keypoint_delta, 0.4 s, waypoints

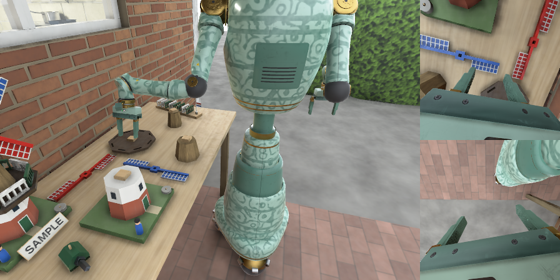R 581 515 1138, 0 100 -1, -100 0 5, 110. L -357 503 893, -7 97 -24, -96 0 27, 63. Base. Camera 1402, 0 51 86, 100 1 0

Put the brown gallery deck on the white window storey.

R500500500 L468538636491501503507501498
